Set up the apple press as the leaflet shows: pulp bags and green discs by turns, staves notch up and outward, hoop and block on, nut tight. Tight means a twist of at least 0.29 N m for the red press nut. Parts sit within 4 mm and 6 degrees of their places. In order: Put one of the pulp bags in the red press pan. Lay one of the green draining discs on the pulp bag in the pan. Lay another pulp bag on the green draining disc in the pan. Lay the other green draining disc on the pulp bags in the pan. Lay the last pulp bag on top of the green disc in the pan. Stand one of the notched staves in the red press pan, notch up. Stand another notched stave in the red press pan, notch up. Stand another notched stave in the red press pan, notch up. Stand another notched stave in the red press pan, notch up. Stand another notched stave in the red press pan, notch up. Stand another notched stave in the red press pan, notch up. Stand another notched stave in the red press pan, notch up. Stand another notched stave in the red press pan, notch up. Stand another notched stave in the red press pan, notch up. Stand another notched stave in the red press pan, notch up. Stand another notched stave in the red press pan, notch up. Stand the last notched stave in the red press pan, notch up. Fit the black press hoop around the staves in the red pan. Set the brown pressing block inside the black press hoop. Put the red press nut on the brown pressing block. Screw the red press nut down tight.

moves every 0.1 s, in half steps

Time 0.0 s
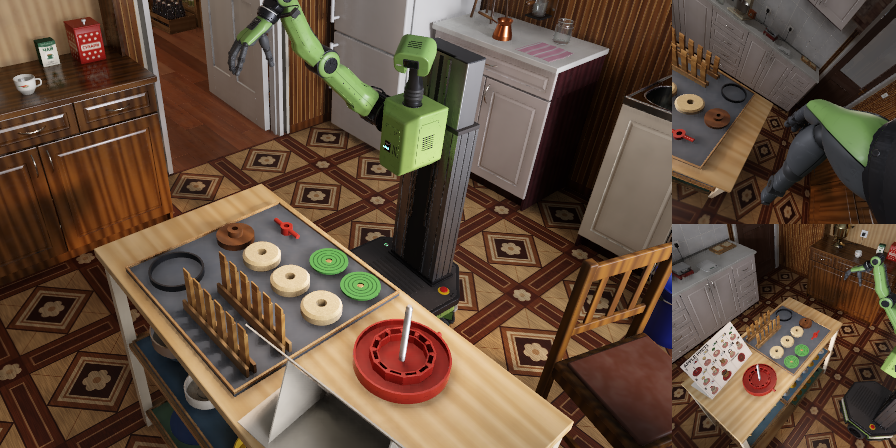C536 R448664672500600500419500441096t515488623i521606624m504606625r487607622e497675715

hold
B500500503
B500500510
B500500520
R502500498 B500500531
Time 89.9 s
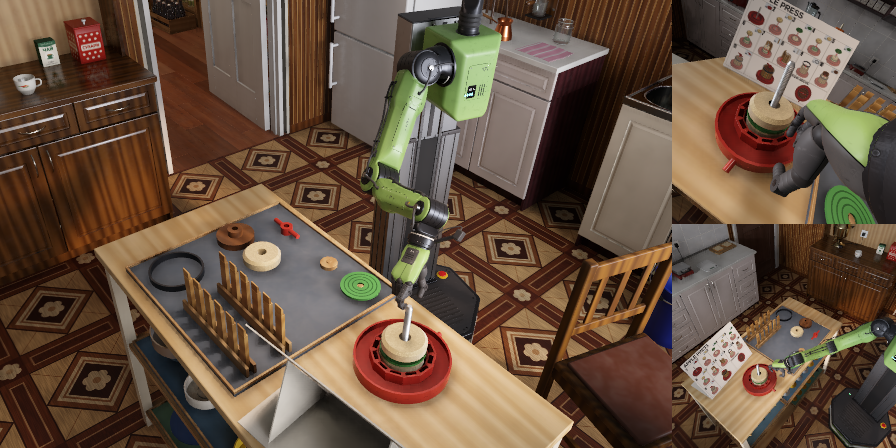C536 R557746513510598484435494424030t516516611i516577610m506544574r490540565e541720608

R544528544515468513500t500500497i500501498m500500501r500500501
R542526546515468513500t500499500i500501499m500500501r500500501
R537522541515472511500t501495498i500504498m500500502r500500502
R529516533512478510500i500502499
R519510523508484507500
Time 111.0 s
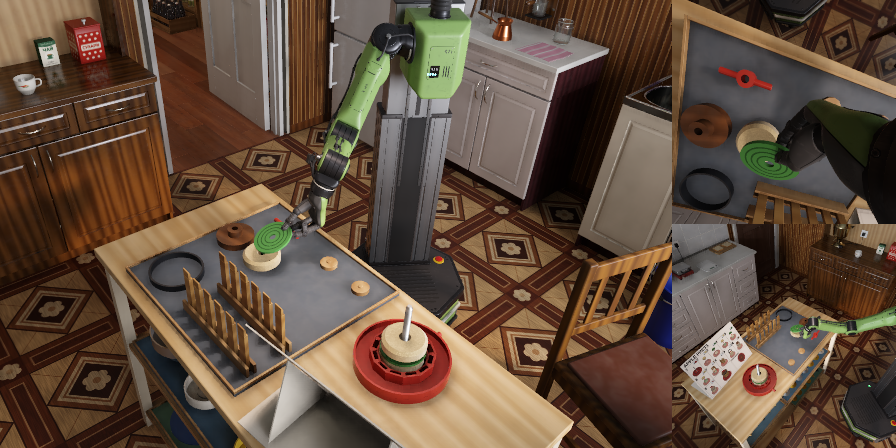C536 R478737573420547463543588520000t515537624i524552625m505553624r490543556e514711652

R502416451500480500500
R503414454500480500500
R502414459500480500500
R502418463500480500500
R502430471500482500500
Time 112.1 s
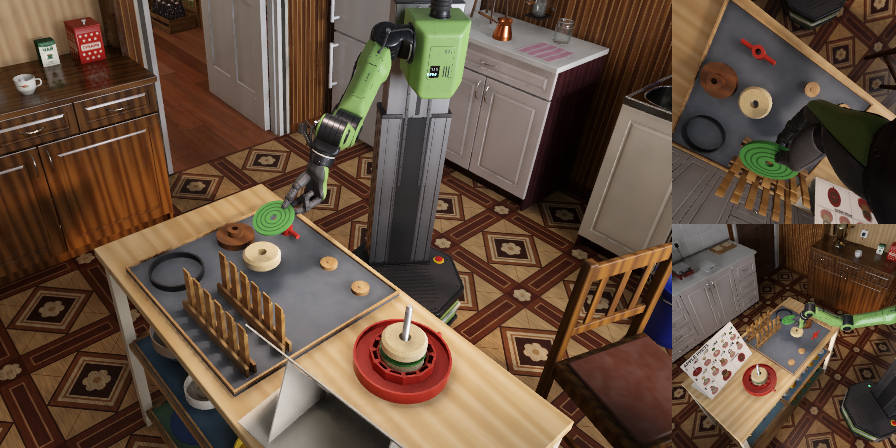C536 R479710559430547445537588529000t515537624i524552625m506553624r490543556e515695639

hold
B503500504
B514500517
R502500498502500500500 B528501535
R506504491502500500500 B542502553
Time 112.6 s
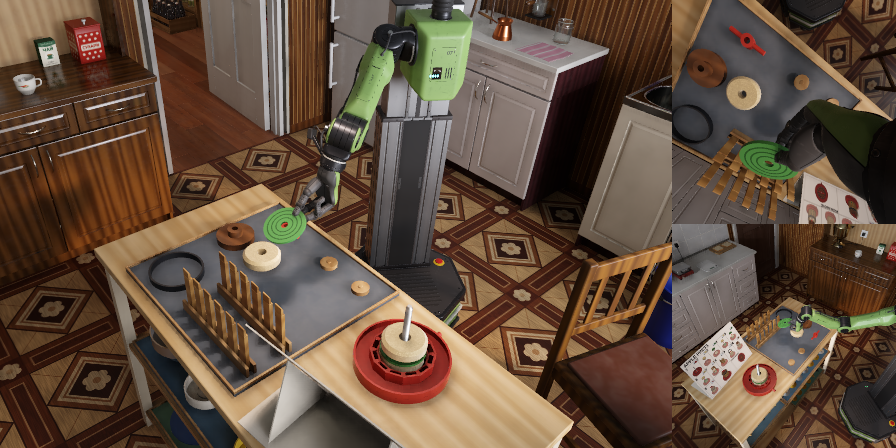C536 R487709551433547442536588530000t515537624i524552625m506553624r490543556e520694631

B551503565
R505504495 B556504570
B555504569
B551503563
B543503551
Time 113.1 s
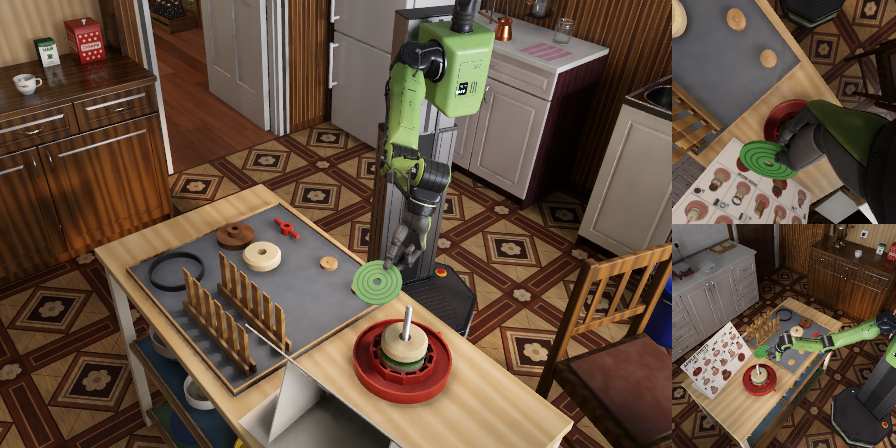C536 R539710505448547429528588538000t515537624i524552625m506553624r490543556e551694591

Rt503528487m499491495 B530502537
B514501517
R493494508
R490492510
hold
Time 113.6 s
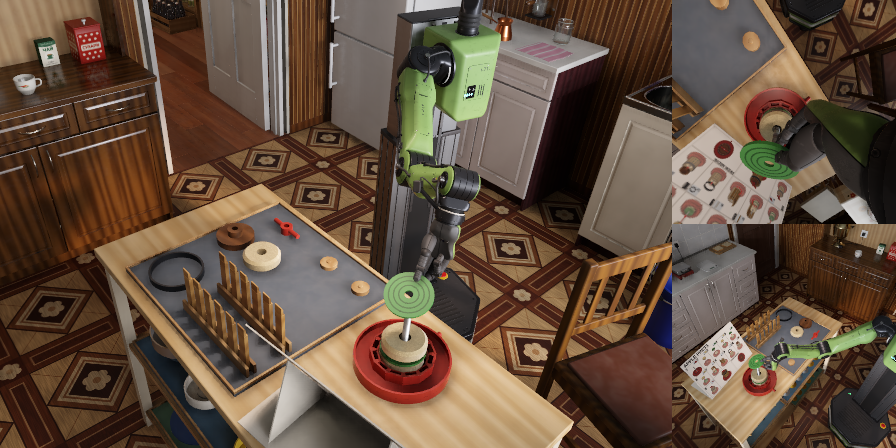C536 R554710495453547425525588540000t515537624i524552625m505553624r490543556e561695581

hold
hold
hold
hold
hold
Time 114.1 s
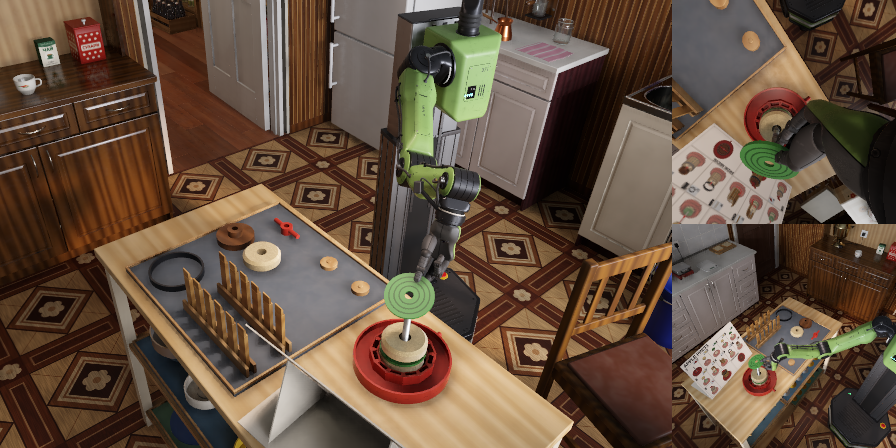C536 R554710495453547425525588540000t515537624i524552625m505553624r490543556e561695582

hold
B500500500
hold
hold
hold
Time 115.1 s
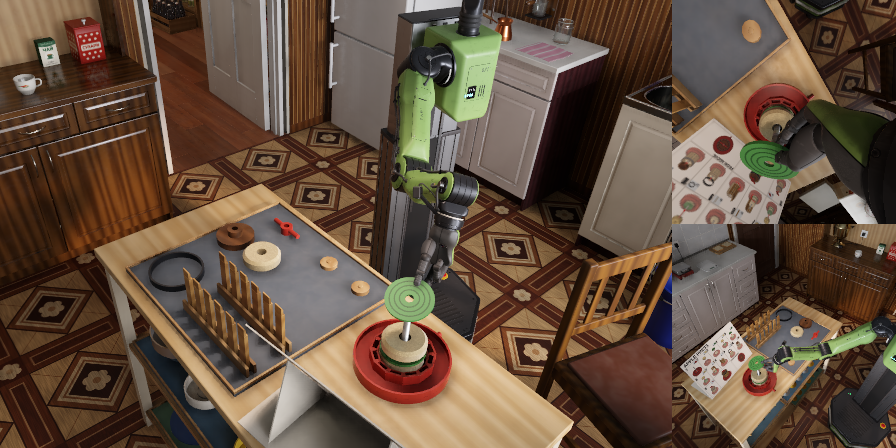C536 R554713495454540421522592534000t515537624i524552625m505553624r490543556e559701585

R501528506485492505500
R501526506487492505500
R501528504491494504500t502528487m500491496
R498530502
R500532502500500500500
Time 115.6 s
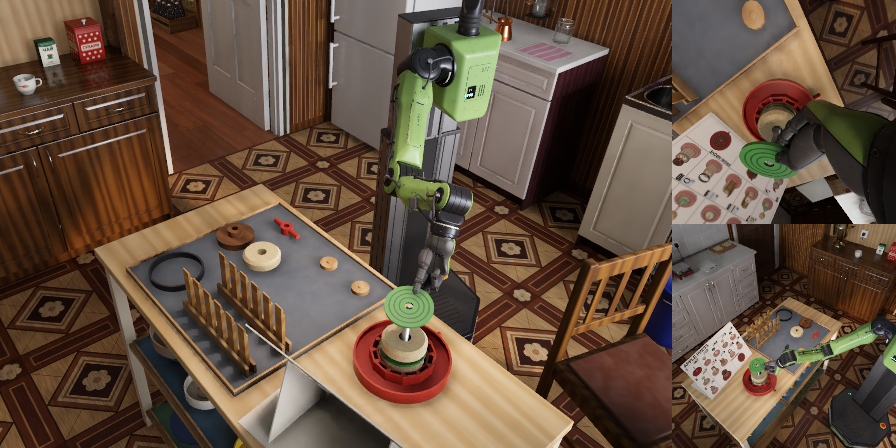C536 R554721496457531415517595526000t514537624i524552625m506554625r490543556e555709592

R502534500
R504548499505504497500
R504558497509506494500
R504558497511506494500
R504550497509506496500
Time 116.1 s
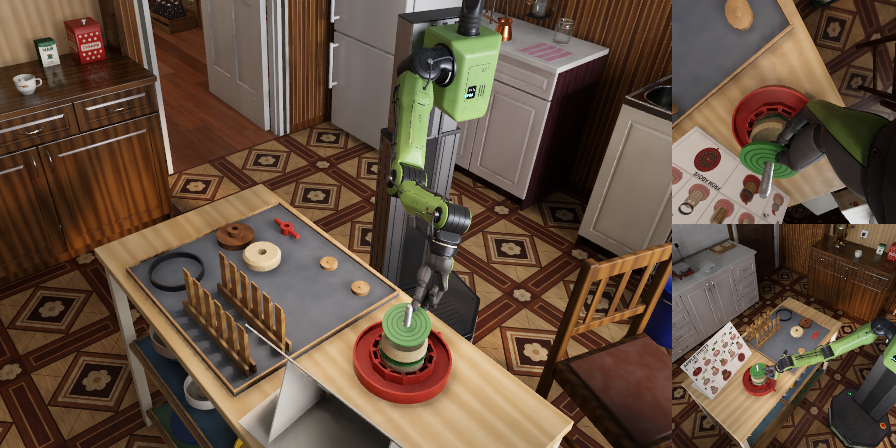C536 R555735496455538419521593531000t514537624i524552625m506554625r490543556e557710592

R502538500
R500526500t502522491i498491496m500493497
R500514500t501508498i499497499m500497499
Rt500499500i500501500m500501500
Rt500498500i500502500m500502500
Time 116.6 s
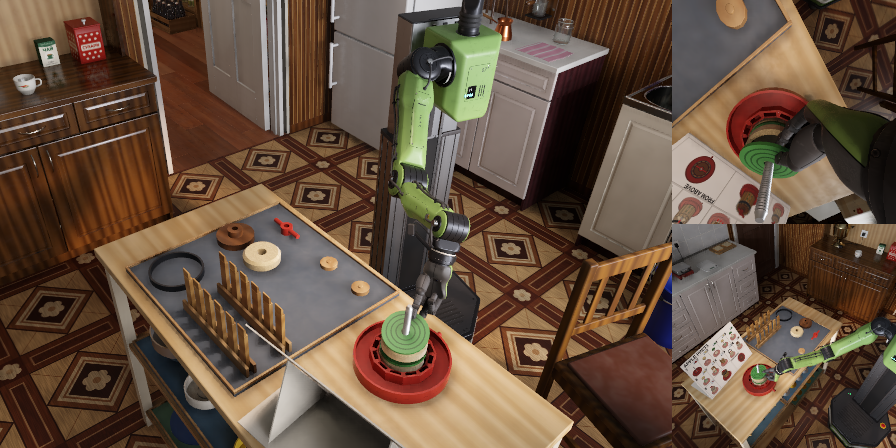C536 R555740496455539420522592532004t514535625i524553625m506555625r490543556e558711592

Rt500497500i500503500m500503500
R500500500500500500500t500497500i500504500m500504500
Rt500497500i500507500m500505500r500498504
Rt501499500r500499505
Rr500499505
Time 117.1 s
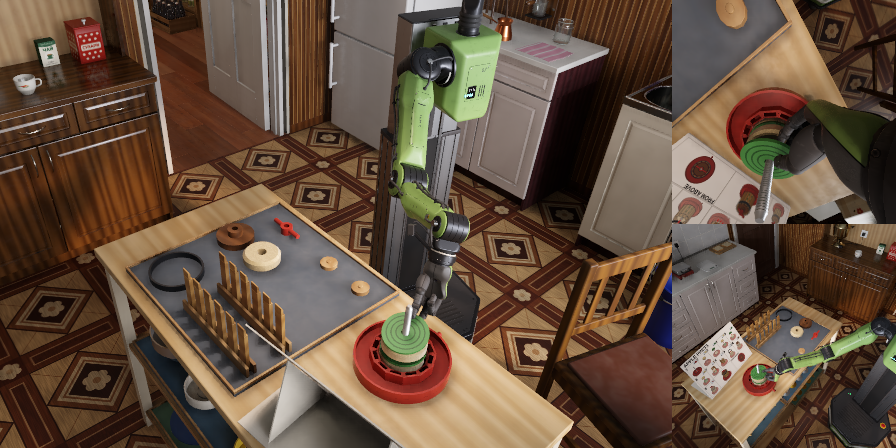C536 R555740496455539420522592532014t514532624i524561625m506561625r490542560e558711592

Rr500499505
R502500502r500499505
R506502511r500499504
R512504520
R513506524500498500500
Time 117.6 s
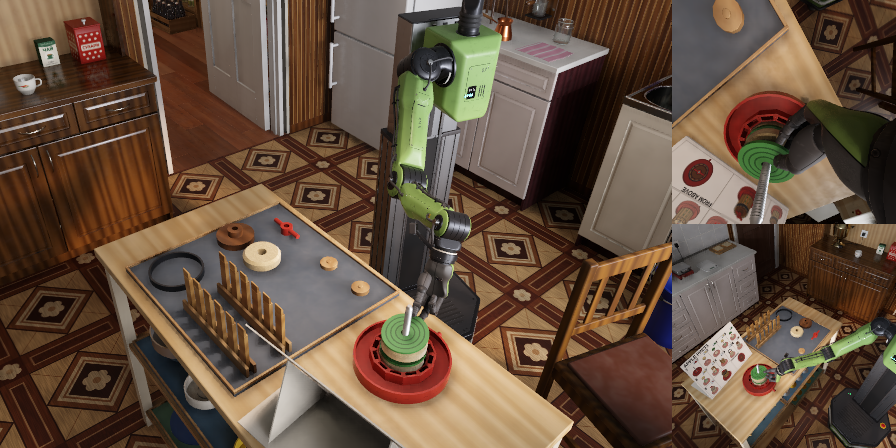C536 R556740498455539420523592532014t515532625i524561625m506561625r490541566e558712594

R513504524
R513492522
R510474518
R507458513
R504454509
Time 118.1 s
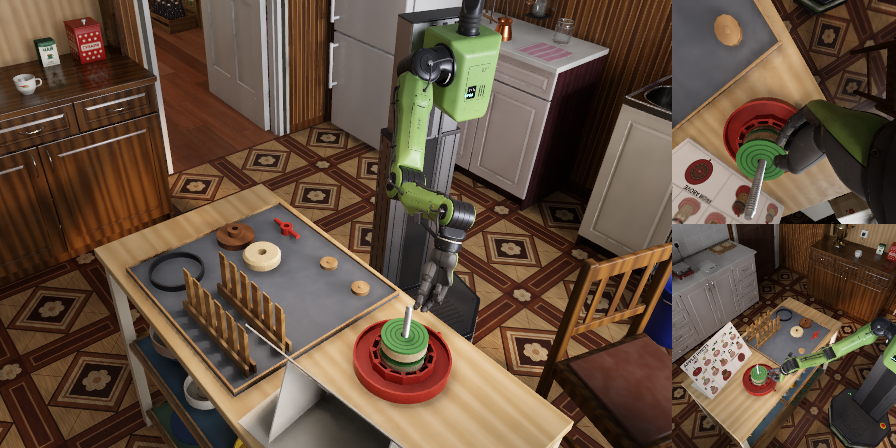C536 R559736503455539419522592532014t515532625i524561625m506561625r490540566e557715596

R503470505
R500490502
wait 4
R498500500
hold
hold
hold
Rt500498501i500504501m500501501
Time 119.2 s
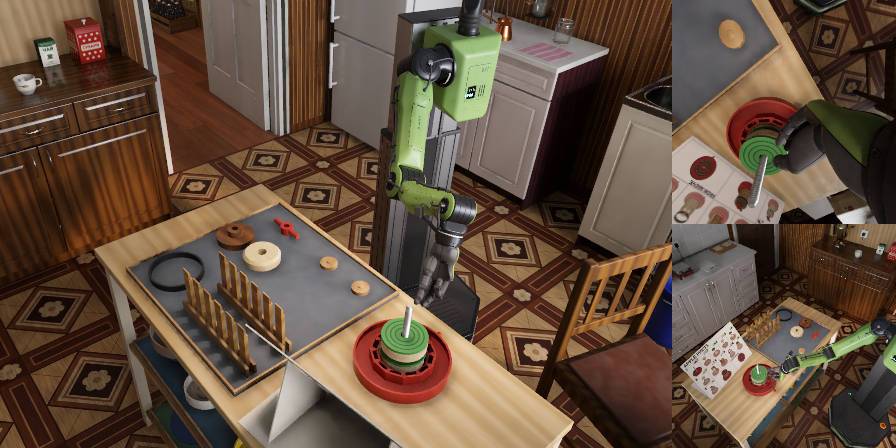C536 R559732503455539420522592532014t515532625i524561625m506561625r490540566e557714596

Rt500482502i501522501m501512501r500500506
Rt500458498i500546495m500536499r498509529
Rt500442486i500557484m499554490r497547548
Rt499450481i497541484m497553483r496581534
Ri497525486r498577509
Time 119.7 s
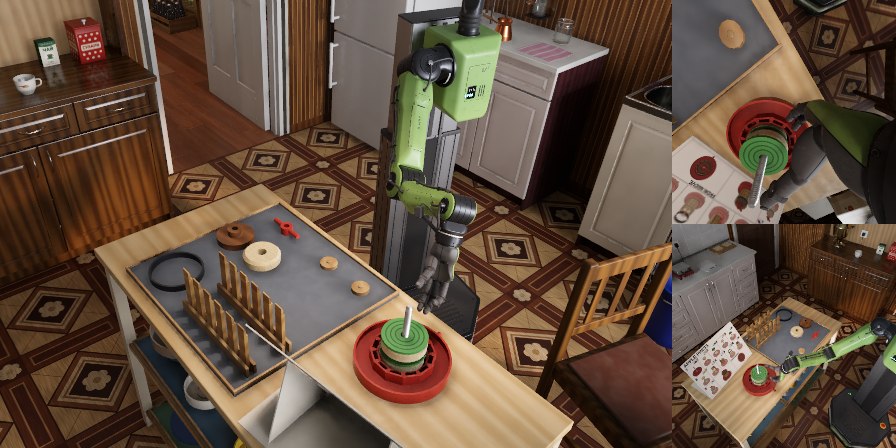C536 R559732503455539420522592532096t515475616i524619614m505614618r486582616e557714596

Rt500489492m499516491r502541493
Rt501496496i499505496m500506496r502517492
Rr501508495
R502482498t500507506i500490508m500491508r500494506
R501454496500500500500t500512509i500488510m500488510r500489509
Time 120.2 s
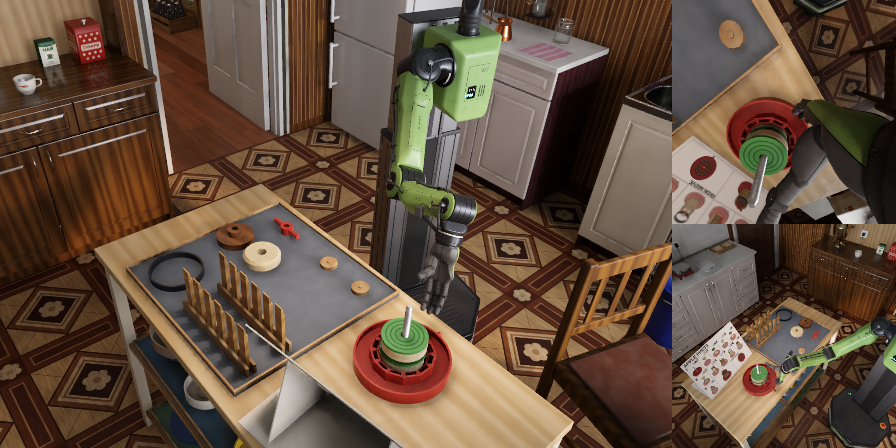C536 R559732504455539420522592532096t515464607i521629607m504630609r488629606e558714595

R501424496500502500500t500512509i500488510m500487510r500488509
R502402498t500509506i500494504m500494504r500495504
R496396501497506496500t500505503i500495503m500495503r500496503
R489400506494514493500t500503502
R484426510494524489500t500498499i500495502m500497501r500498501
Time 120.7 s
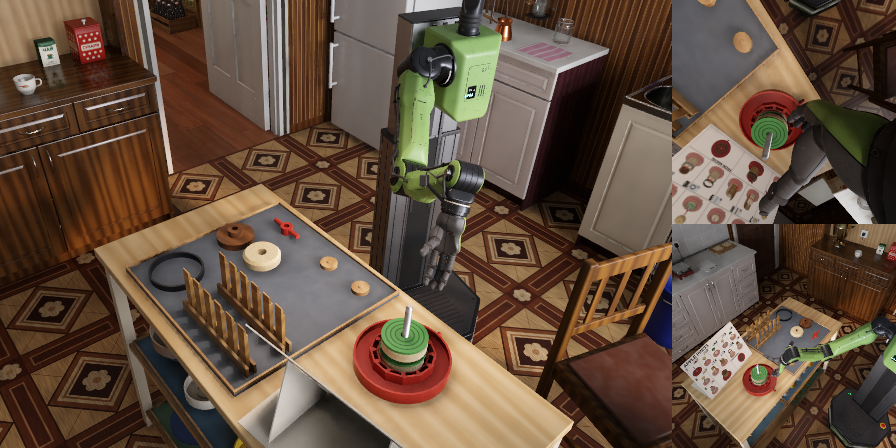C536 R559708503452538421526592529096t515479618i521614619m504615621r488615617e559705588

R481460508491530488500t500494496i500499501m500499500
R481490508491534486500t500499499
R481502508491534486500t500506502i500499500m500499500
R483504506489534486500t500516506i500493502m500496501
R485504505488534484500t500502501i500501500m500501500
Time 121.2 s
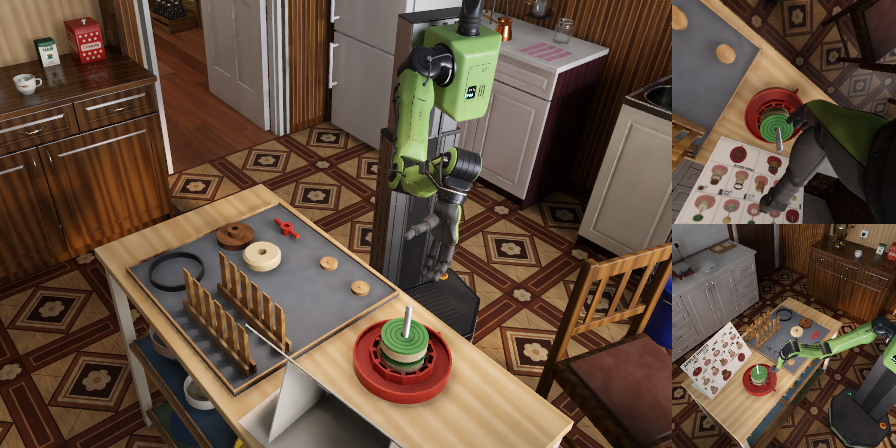C536 R553703506436540434543589512096t515483619i521610620m504612621r488615617e557702586

R485504507488534484500t500502501i500499501m500500501
R485504507488534484500t500493498i500504499m500503500
R487504507488534484500i500502499
R489504504488532484500
R489504504487532484500t500499499
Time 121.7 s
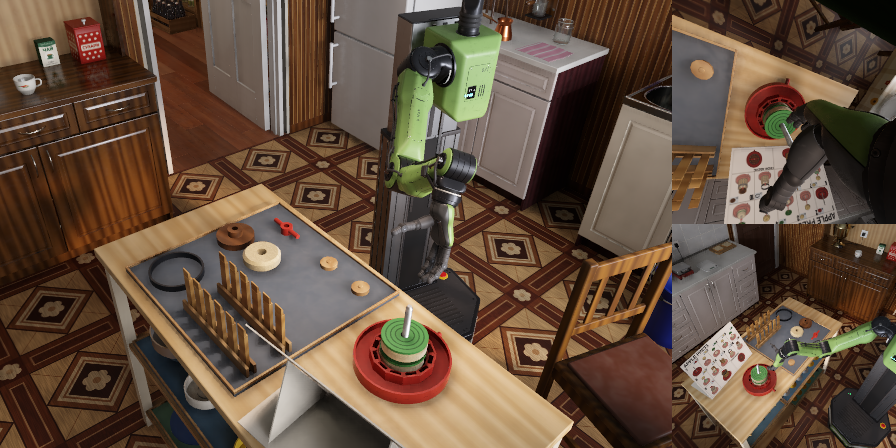C536 R549704508424544452555582487096t515480619i521613620m504614621r488615617e555702586

R489504506487532484500
R489504506488532484500
R489504506488532484500
R491504504487534484500
R491504504487534484500
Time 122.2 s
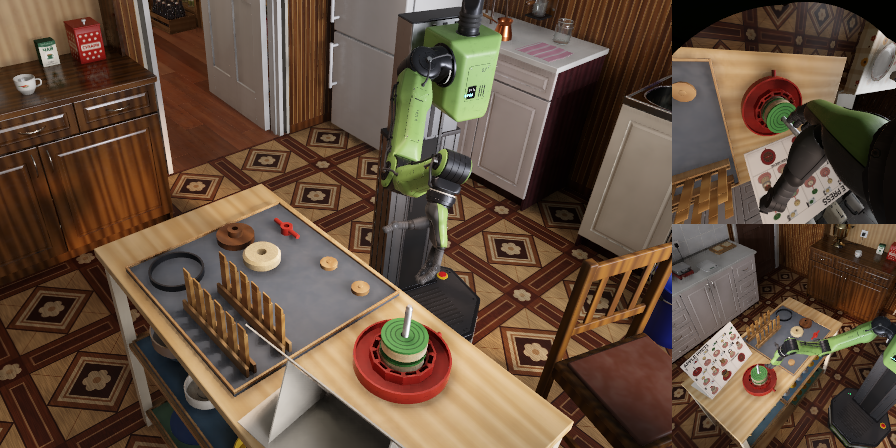C536 R546706510419550470558571460096t515480618i521614620m504614621r488615617e552702587

R491504504487532484500
R493504504487532484500
R493504504487532484500
R493504504487532484500
R495504503487532484500
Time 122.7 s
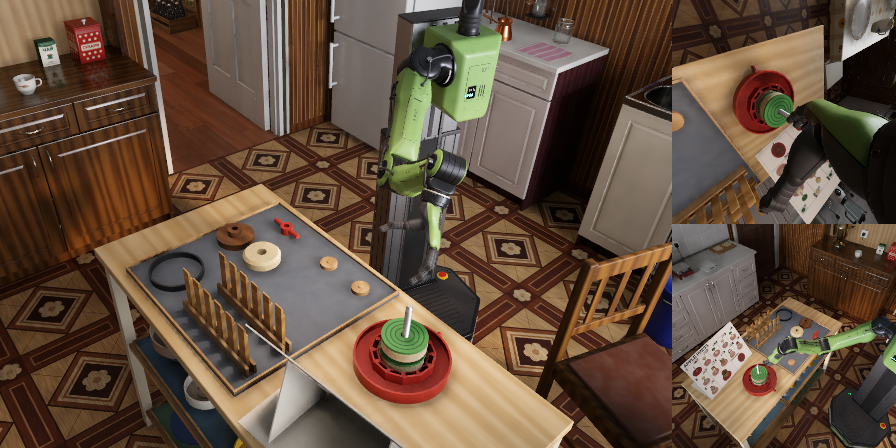C536 R544707511420558486553558438096t515480618i521614620m504614621r488615617e550702587

R494504501487532484500
R494504501487532484500
R494502499487532484500
R494502499485532485500
R494504499485530485500
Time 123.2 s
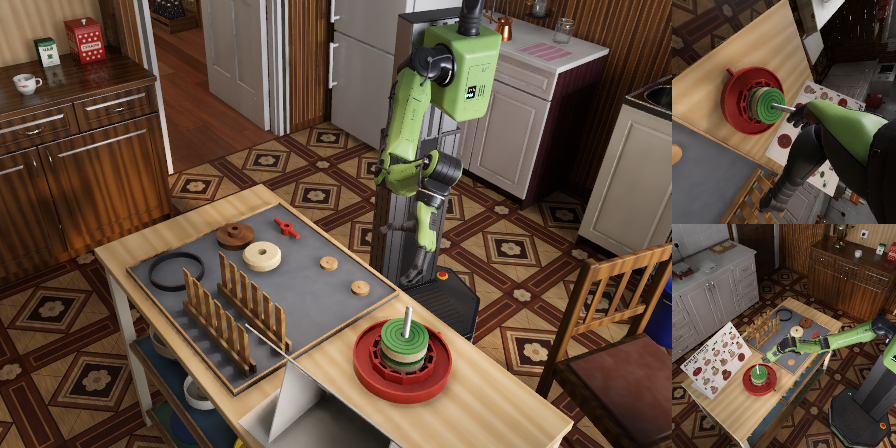C536 R542709512429570502537540416096t515480618i521614620m504614621r488615617e547701588

R496506499485530485500
R496508499484532483500
R496510499484532483500
R495512497485530485500
R495512497485530485500
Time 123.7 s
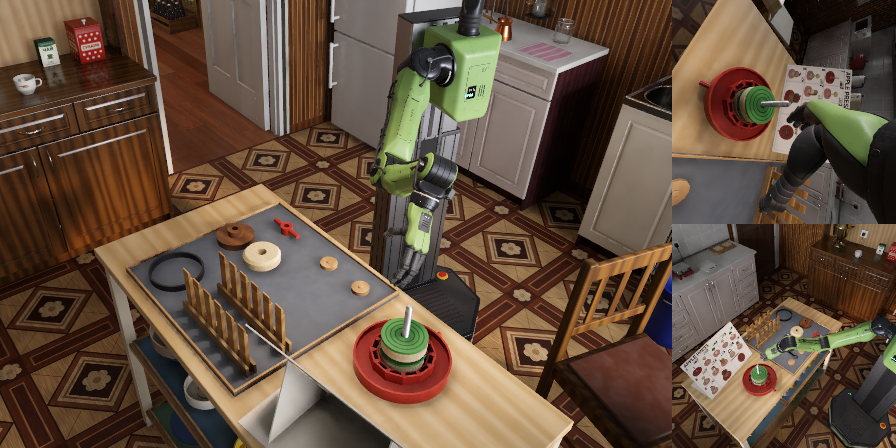C536 R542711512440579510518525405096t515480618i521614620m504614621r488615617e545702589

R495514497484532483500
R495512495484532483500
R495512495484530483500
R495512495485530485500
R495510495485530485500
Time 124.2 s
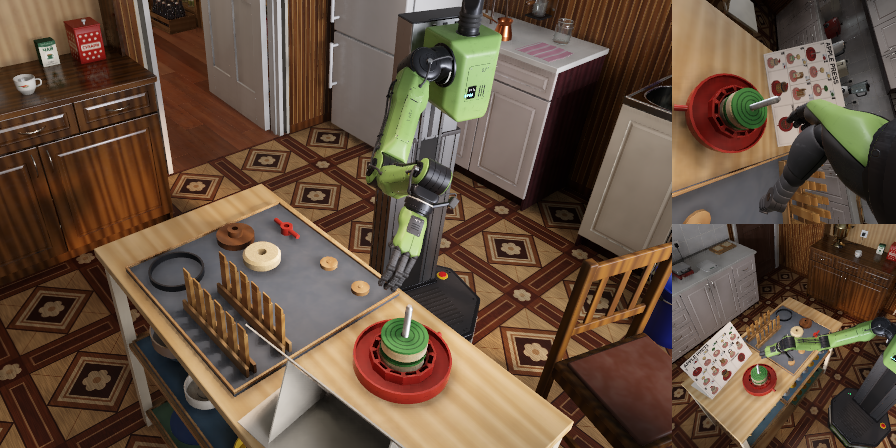C536 R541715511456589512493510401096t515480618i521614620m504614621r488615617e543703590

R494510493482530483500
R492510493482530483500
R492510493482530483500
R492508493482530483500
R492508493482530483500
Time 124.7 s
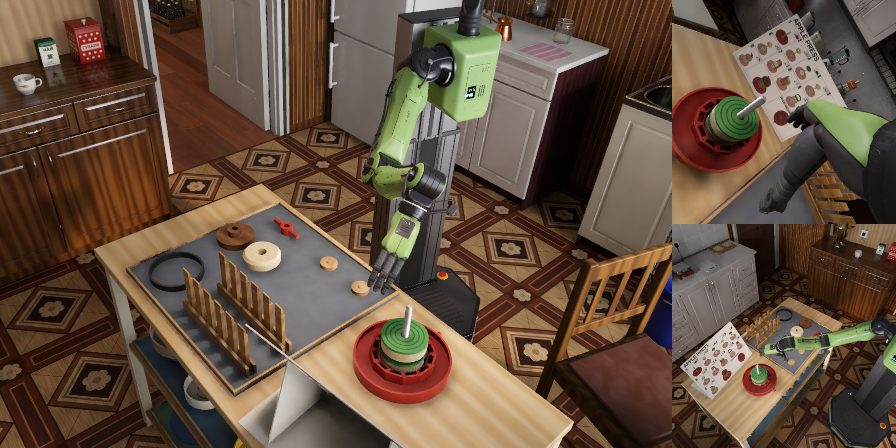C536 R540718509475596507464497407096t515480618i521614620m504614621r488615617e540704592

R492508493482530483500
R492508491482530483500
R490508492482528483500
R490506492482528483500
R490506492482530483500
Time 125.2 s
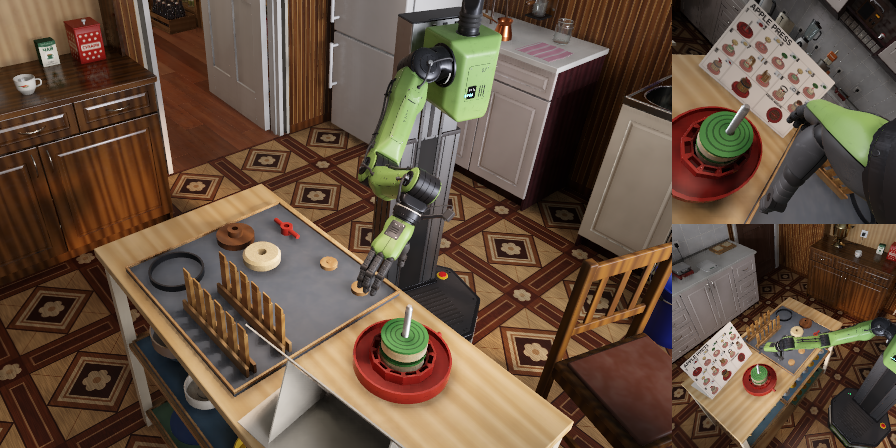C536 R538720506490599496440491421096t515480618i521614620m504614621r488615617e538704593

R488506492482530483500
R488506492480528484500
R488504492480528484500
R488502492480528484500
R486504493480528484500
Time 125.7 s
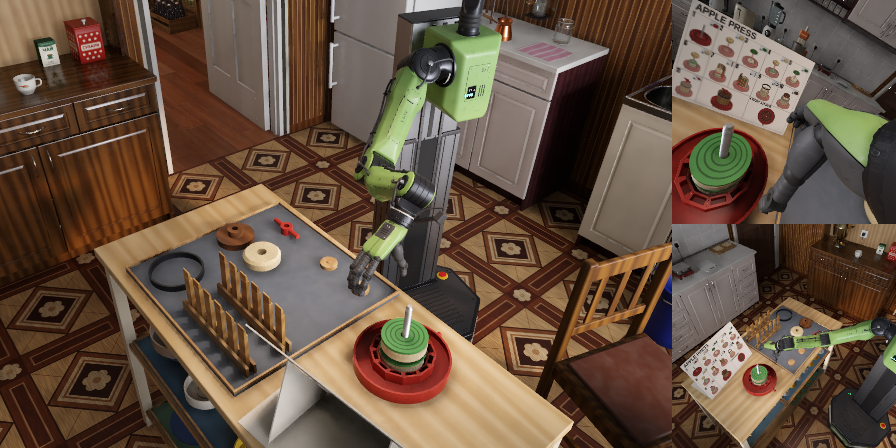C536 R535722503503598480420490441096t515480618i521614620m504614621r488615617e535705595

R486506493480528482500
R486524493482526483500
R488552490483520485500
R491584494487510488500
R494602499492500493500
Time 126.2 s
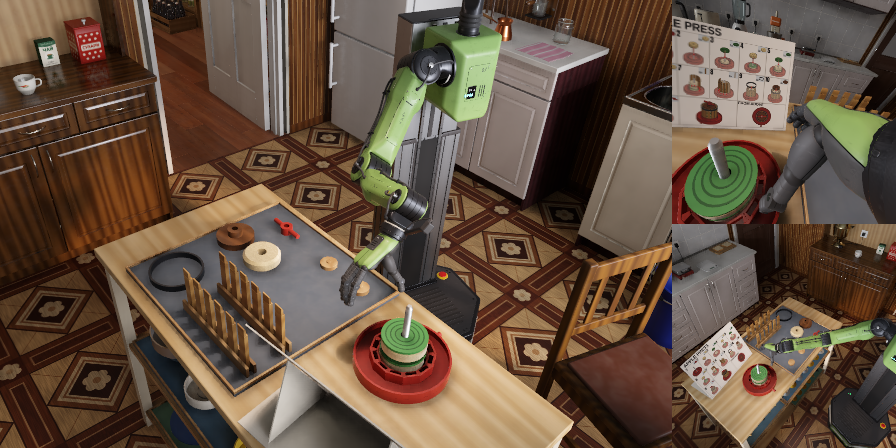C536 R532732501511593464409494459096t515480618i521614620m504614621r488615617e533708599

R495598503497494496500
R495582507500494498500
R497552507
R499524504500498500500
hold
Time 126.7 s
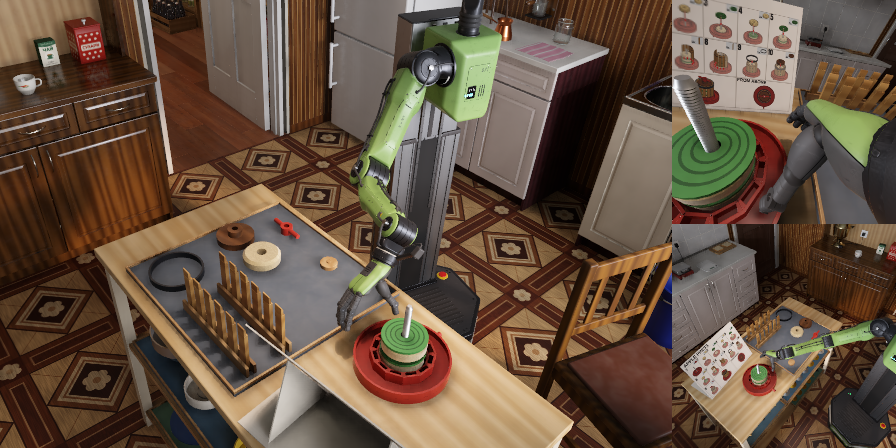C536 R531749502514592463410496456096t515480618i521614620m504614621r488615617e533713604

hold
hold
B497500496
B487500484
B473501466
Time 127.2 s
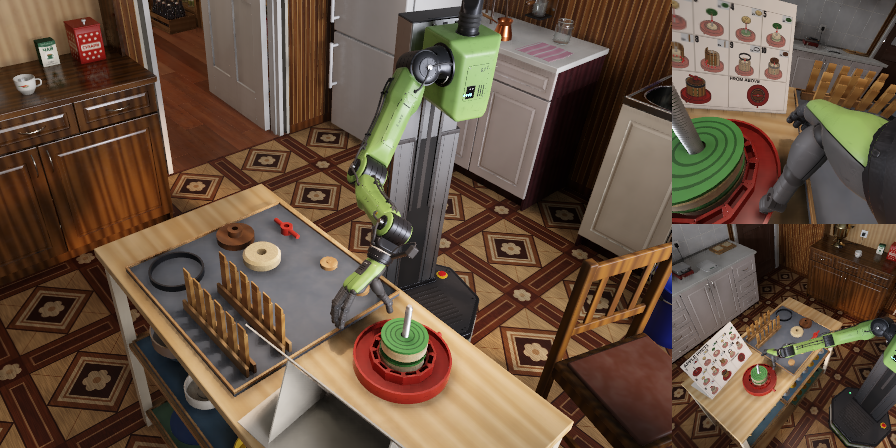C536 R528750504513592463410496457096t515480618i521614620m504614621r488615617e531713607

R493496508 B460502449
B450503438
R497496507 B445503434
B445503433
B450503438
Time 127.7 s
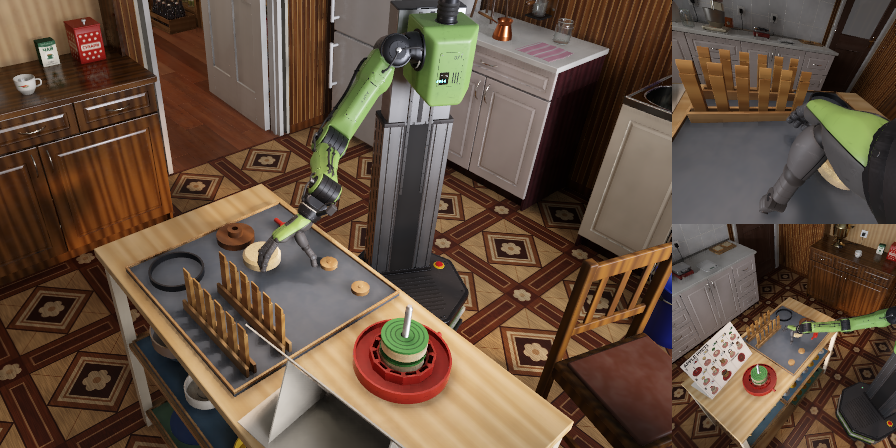C536 R475749553504592461402495480096t515480618i521614620m504614621r488615617e505713647

B459502448
B471501464
R503502495 B485501482
R505502493
R504502491
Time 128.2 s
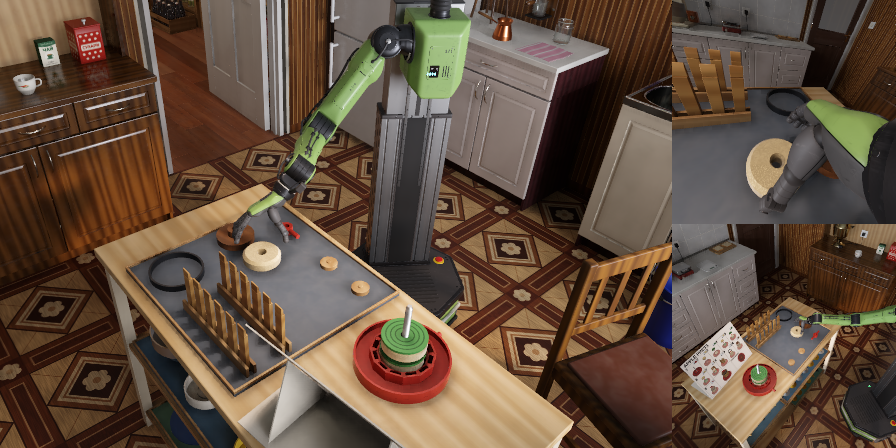C536 R460749574500592460401496489096t515480618i521614620m504614621r488615617e496713670

hold
hold
hold
hold
hold
